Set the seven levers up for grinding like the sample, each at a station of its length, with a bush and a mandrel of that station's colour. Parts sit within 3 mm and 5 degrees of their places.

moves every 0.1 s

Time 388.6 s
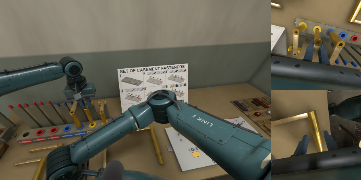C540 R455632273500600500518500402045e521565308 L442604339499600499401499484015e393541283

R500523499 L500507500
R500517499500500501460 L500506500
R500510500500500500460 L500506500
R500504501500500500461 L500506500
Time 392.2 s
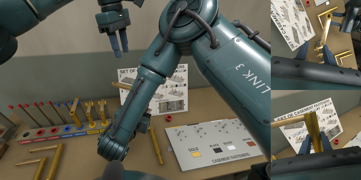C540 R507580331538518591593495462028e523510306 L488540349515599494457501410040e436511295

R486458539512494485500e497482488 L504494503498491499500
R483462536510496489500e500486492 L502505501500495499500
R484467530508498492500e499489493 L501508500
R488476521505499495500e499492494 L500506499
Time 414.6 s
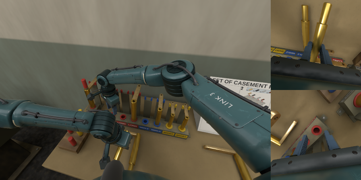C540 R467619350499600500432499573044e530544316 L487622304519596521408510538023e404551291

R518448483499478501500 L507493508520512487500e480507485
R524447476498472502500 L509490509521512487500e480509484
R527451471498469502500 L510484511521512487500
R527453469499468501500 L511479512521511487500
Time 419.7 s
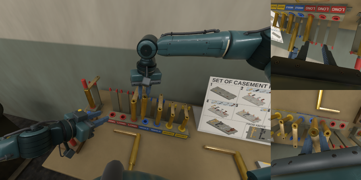C540 R508584339498600501401498484020e580522314 L467596322555545571420504560038e371554251

R517508519499526499500 L455507531483489510500
R512512512499524499500 L455506531483488509500
R507516505499519499500 L454507531483488509500
R503515501500512499500 L453509532482488509500e509472518
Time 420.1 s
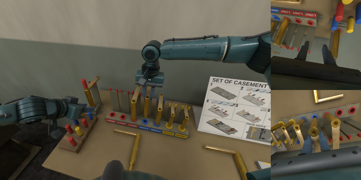C540 R514591345500600501402500521020e582525314 L444600337533571562409505542038e371540255

R501512500 L451511532481488509500
R500507500 L454513530482488508500
R499502499 L459517524484489508500
L470518516488492507500
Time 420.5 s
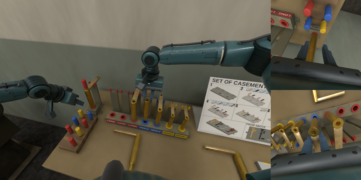C540 R514595345501600501403500523020e581527314 L425607349514588546403501526038e377534264

L484518508493495504500
L495515503497497502500
L499511500499499501500
L500506500
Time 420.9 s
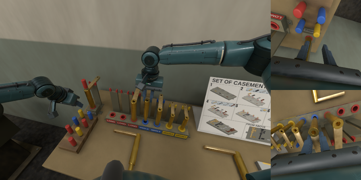C540 R514595345501600501403500523020e581527314 L423613351510590542403500523038e379536268

hold
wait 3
R500497500
R500496500
hold
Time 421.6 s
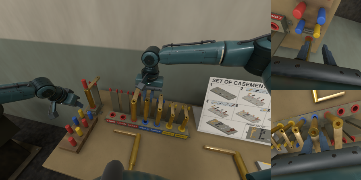C540 R514595345501600501403500523020e581527314 L423613351510590542403500523038e379536269

hold
R500497499
hold
L500501499
R500500500499500501500 L501505498
R500503500 L502510497499500500500
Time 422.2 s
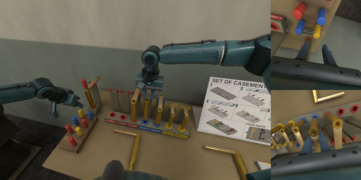C540 R514595345500600500403500523020e582527314 L423614350510590542403500523038e379536269

R501505500499501501500 L502516498e503502504
R501506499 L500520499
R500505499e500500500 L500521499
R500504500 L500520500
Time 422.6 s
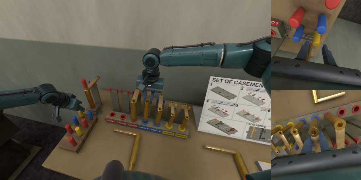C540 R514597345499600500403499524020e582528314 L423622350510591541403500523038e381538271

R500505500 L499517500
R500507499 L500513499500500500462
R499504499 L500508500
hold
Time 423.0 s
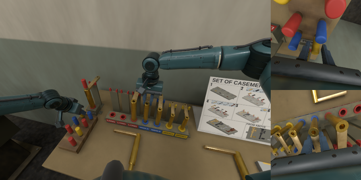C540 R514601345499600500403499524020e582529315 L423628350510591541403500523029e382541272

hold
R500497500
hold
hold
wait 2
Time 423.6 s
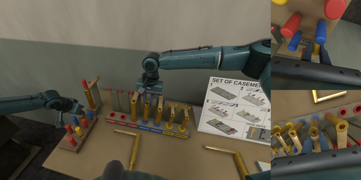C540 R514601345499600500403499524020e582529315 L423628350510591541403500523020e382541272

R500505499
R500512499
R500514500 L500496500
R499511500500500500514 L500491500
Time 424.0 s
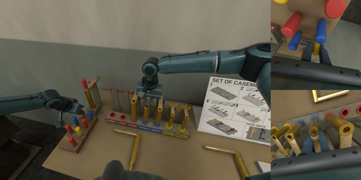C540 R514606345499600500403499524020e581532315 L423627350510591541403500523020e382541272

R500506499 L500483499
L501474497500501500500
L507462492500502500500
L517453484499504500500e494477489
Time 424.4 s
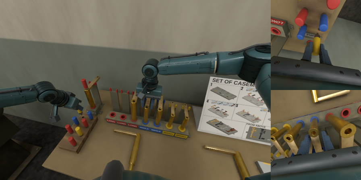C540 R514607345499600500403499524034e581533315 L426614348511591541403500525020e379537269

L528451478499506501500e497476492
L539455475499507500500e501476496
R500497500 L549462477499508500500
R500491500 L556468481498509500500
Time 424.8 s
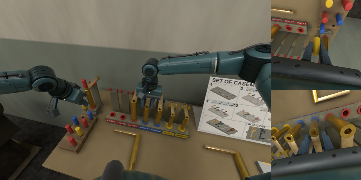C540 R514606345499600500403499524034e581533316 L440597339514591539406500534020e380527268

R500483501 L561475487498508500500
R501478500e501487498 L564480491499507500500e531484530
R507480497 L565485494500507499500e538485532
R516484492499500499512 L566487497500508499500e542488531
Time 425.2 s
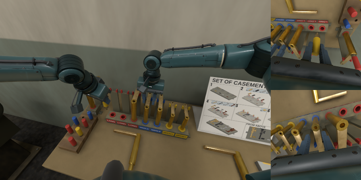C540 R516598344500600500403500524034e583528314 L471588335519592535411501546020e393520280

R532490484 L566490500500507499500e546492530
R547495478498500500500 L567492501500507500500e549494528
R556501473498500500500 L567494501500507500500e552498525
R559506470498500499500 L566495501501507499500e553500521
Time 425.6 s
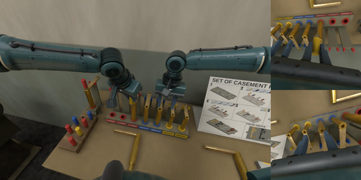C540 R533596336500600498403500524046e600527305 L496584335522592533416501554020e415517293

R559509468 L566497501501507499500e554503517
R558511468498500499500 L566498501501507499500e556505513
R558514468 L566500500501508499500e557508509
R558515468 L564502498502508499500e554509504
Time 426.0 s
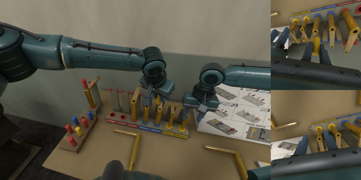C540 R562602321501600496403502524046e621533284 L529584335527591531423501564020e439519298

R556516467 L555506495502507499500e548511501
R556517466 L543510494502506500500e538512499
R555517466501500499500 L525513496e523510499
R554516466 L510514498e510508500
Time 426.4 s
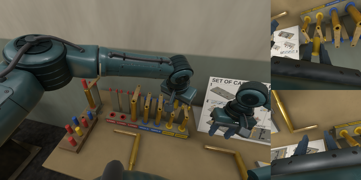C540 R586609306501600497403502523046e632544254 L545589333529591531427500569020e456524298

R554516465501501500500 L501511500e502507501
R553518464502501500500 L499509500e501505501
R548520466502500500500 L499505500e499501500
R541522471
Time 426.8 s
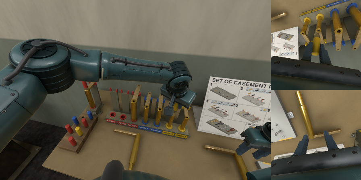C540 R608617292500600499403500524046e630552223 L545592333529591531427500569020e457526299

R527523481501500500500
R513523490
R504518497
R501512500
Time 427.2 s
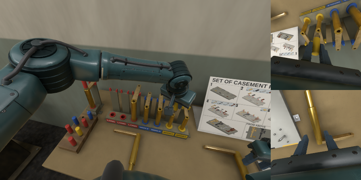C540 R613626288500600500403500524046e627552216 L545592333529591531427500569020e457526299

R500506500
hold
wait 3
R500501500
hold
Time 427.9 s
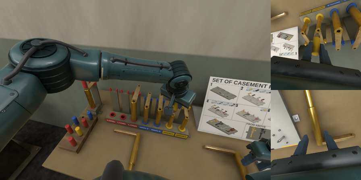C540 R613627288500600500403500524046e628551216 L545592333529591531427500569020e457526299

R500501501
hold
hold
hold
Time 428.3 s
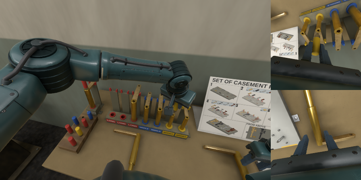C540 R613627288500600500403500524046e628551217 L545592333529591531427500569020e457526299

R499508501 L499503500
R498517503500499500500e502504509 L499506500
R499524503 L499507500
R500526501e505496515 L500507500
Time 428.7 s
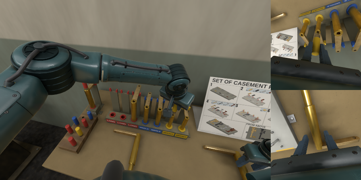C540 R613634289500600500403500523046e629553220 L545594333529591531427500569020e457527299

R500523500e506491517 L501507501
R500517499500500499460e505490517 L501507503
R500509500500500499460e504490511 L500507502
R500504500500500500460e502494507 L500507499
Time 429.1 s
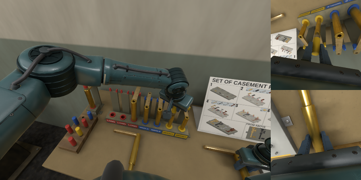C540 R613642289501600500403501523028e631548227 L545598333529591531427500569020e458529299

Re501497502 L500504499
hold
L500500500
hold
R500500500 L500500500
R500497500e500498498 L500503500
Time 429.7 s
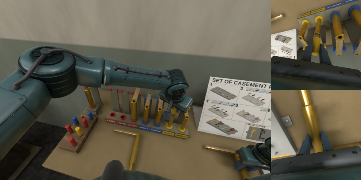C540 R613642289501600500403501523028e631548227 L545599333529591531427500569020e458529299

R500492500e500495497 L500505500500500500515
R500484500500499501500e499494494 L499504500
R496477501500497503500e498496490
R486471504499491506500e499497490 L499500499
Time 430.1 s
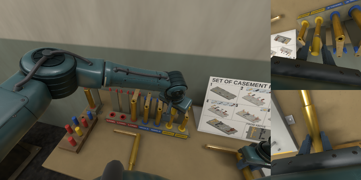C540 R613638288500600499402500522028e631546225 L545600333529591531427500569035e458530299

R475470506499485510500
R464472509499481513500
R457475511499480514500 L499499500
R452476512501480515500e503503518 L499496500
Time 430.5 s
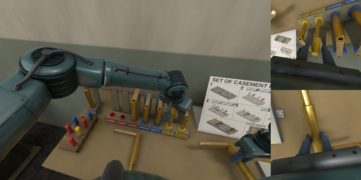C540 R601627291486599495401486499028e631545229 L545600333529591531427500569035e458530299

R451477512502480515500e503504519 L499491500
R451477511502481515500e503502523 L500482499
R450478510503481515500e502500527 L499474499500501500500
R449478509504481515500e501498530 L494468499501507502500
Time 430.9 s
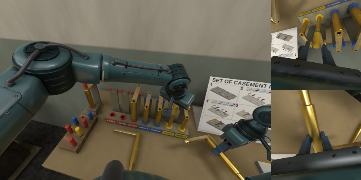C540 R577618296465593490413464466028e633546239 L545593333529591531428500569035e457527299

R450478509504482515500e500496532 L486464498502513505505
R450478509505482516500e497496535 L473460495504520507500
R449478509505482516500 L461459493505527509500
R449478508506483516500 L453463490505530510500
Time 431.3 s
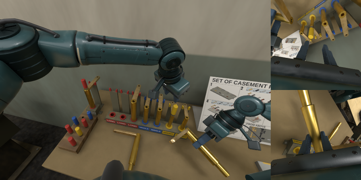C540 R555609300449585484436450441028e632544255 L534576331528592527451490587040e445518298

R450479508506483517500 L449468487505532510500e453485493
R451479507507484517500 L448476483505533510500e452489491
R451478508507484517500 L449482479505533511500e454493489
R451478507508485518500 L450486477505534510500e456498488
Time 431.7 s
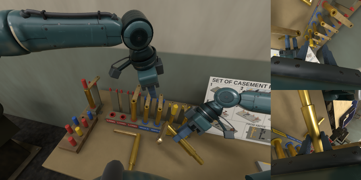C540 R534601303435573477467446423028e627540272 L512565325526594521499479598040e425513294

R451479508508485518500 L450489476504534510500e456502486
R452480507509486518500 L450490476504534510500e458502483
R453480508509487519500 L450488476504535509500e460503481
R454479507510487520500 L451484477503535509500e463502479
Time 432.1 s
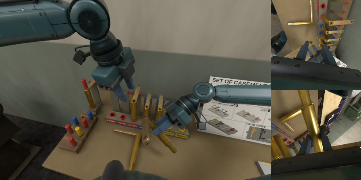C540 R513594305424557470500453412028e618540288 L491559315523596515550476583040e406513287

R455479508511488520500 L454482479503534509500e467502479
R456480508511489520500e476525525 L460482483502531508500e474502482
R456481508511490521500e475537520 L467486488502528506500e481503486
R456481508511492522500e472543517 L480497493501521505500
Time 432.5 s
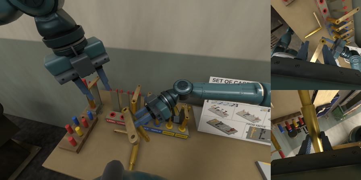C540 R496587308416541464525470408028e608550299 L475552308518598510582480554040e394514279

R456480509511493521500e469545514 L492507497500513503500
R459481509509495518500e467543511 L499510499500506501500
R463484508507497514500 L501509500500502500500
R473488506504499510500
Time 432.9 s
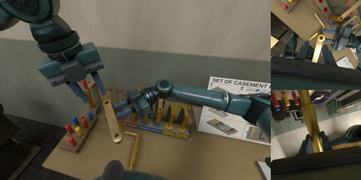C540 R477580311411523460540494409028e594567304 L471555307517598507590482539040e393517278

R483491504502500506500 L501502500
R493495502
R498496501
hold
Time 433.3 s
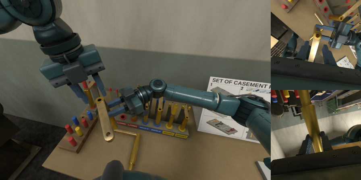C540 R471578312410518460541501409028e590569306 L471556307517598507590482539040e393517279

hold
L501503499500500501500
L503507498500500502500
L504513499
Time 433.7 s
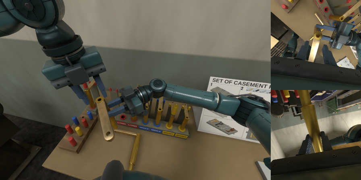C540 R471578312410518460541501409028e590569306 L472557307515599507591483539040e394517279

R501497500498500501500 L505518500501500501500
L504521501
R500498499 L503521501
R500498499 L503518500
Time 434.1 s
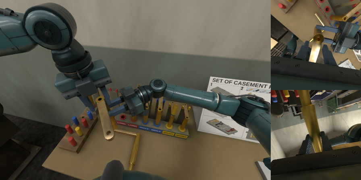C540 R471577312410517460541500409028e590569306 L474566307514599508591484539040e394521281

L502514500500500500460
L501507500
L501503500
hold
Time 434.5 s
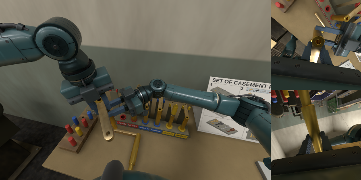C540 R471578312410517460541500409028e590569306 L474569307515599508591484539024e394523282

hold
hold
R500498499500500500515
hold
R501502499
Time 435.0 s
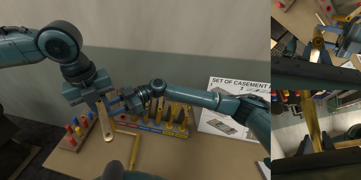C540 R471577312410517460541501409041e590569306 L474571307514599507591485539024e395524283

R501503500
R502502501
R505500501
R512499504
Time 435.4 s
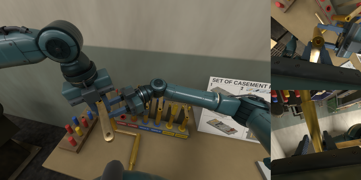C540 R471577313410517460541500409043e591569305 L474571307514599507591484539024e395524282

R519497507
R524496510500500499500 L499494502500499500500
R528497511501501498500e518489493 L498491505500496500500
R527505507501502494494 L497487510500491500500e502489498
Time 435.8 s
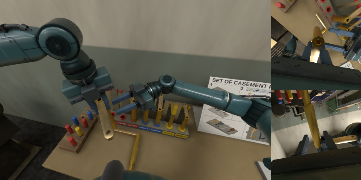C540 R482576317410519460540500409043e598567302 L474570309513599507590485541024e395523282

R520515499501502490500 L497482515499485499500
R507527491502504485500 L496478521499479499500
R492539484503506479500 L494472526499475499500
R479541482503507477500 L494468529498473499500
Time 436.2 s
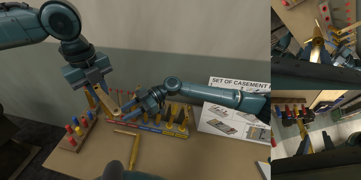C540 R485587314415540467534494406037e601561302 L472562317511599508574486566024e397518283

R468535486503508478500e467472529 L496467532498472499500
R459527493504509479500 L496468534499473499500
R452520499504510480500 L496468535499473499500
R447515505504511481500 L495469533499473499500e522483505
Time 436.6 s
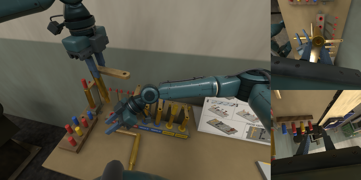C540 R468600310428566480519491402037e581547315 L470549332508599509540489591024e405512285

R443510509504512482500 L496470530499473499500e523483504
R442506513504514483500 L496473526499474499500e522486504
R442504517504516484500 L497477522499477499500e521488504
R447505518504517485500 L497481518500482500500e518491503
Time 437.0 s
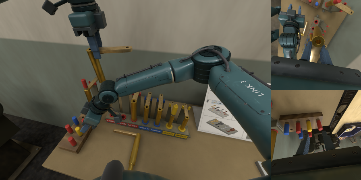C540 R443604316445584497498495400037e545535319 L468539344505600508503492600024e415506287

R457507518503517487500 L498485512501488500500e513493501
R471511514502514490500 L499490506501494500500e507496500
R485515509501508495500 L500493502e503498500
R494517504500504499500 Le501498499
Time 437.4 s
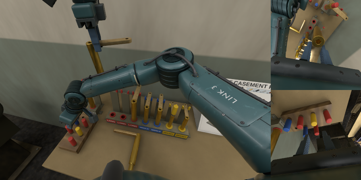C540 R430608322458590509480500402037e524535313 L468536348504599509491491599024e419504288

R499515501500502500500
R500509499 L500496498500500500500
L500496498
hold
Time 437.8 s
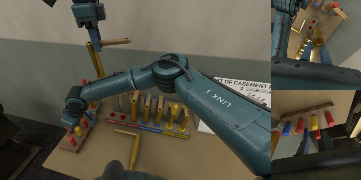C540 R429613322459591510477500403037e523538313 L468536348504600509491492599024e419504288

hold
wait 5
R501507499
R502515498
R501521498
